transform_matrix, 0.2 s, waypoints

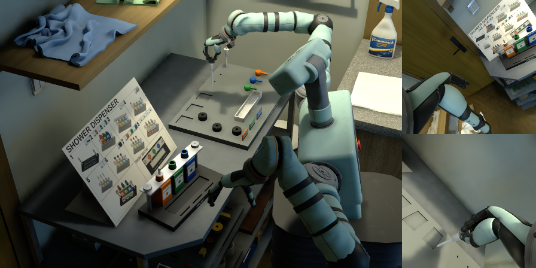R 475 -502 186, 5 -3 -100, 96 -29 6, 1, tips 13 33 104, 20 45 104, 6 48 105. L 301 382 315, 0 0 -100, -100 0 0, 81, tips 13 10 103, 18 -89 104, 3 -90 105. Base. Camera 203 1410 1329, 13 -78 -61, -99 -15 -2
right matrix: 0.286 0.957 0.053 0.475 0.958 -0.285 -0.027 -0.502 -0.010 0.059 -0.998 0.186; gripper: 0.001; thumb: 0.013 0.033 0.104; index: 0.020 0.045 0.104; middle: 0.006 0.048 0.105
left matrix: 0.001 -1.000 -0.003 0.301 -1.000 -0.001 0.001 0.382 -0.001 0.003 -1.000 0.315; gripper: 0.081; thumb: 0.013 0.010 0.103; index: 0.018 -0.089 0.104; middle: 0.003 -0.090 0.105
base: 0.000 0.000 0.000

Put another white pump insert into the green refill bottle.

right matrix: 0.283 0.958 0.051 0.480 0.959 -0.282 -0.019 -0.450 -0.004 0.054 -0.999 0.194; gripper: 0.000; thumb: 0.013 0.036 0.103; middle: 0.006 0.046 0.104
left matrix: 0.001 -1.000 -0.002 0.301 -1.000 -0.001 0.000 0.382 0.000 0.002 -1.000 0.315
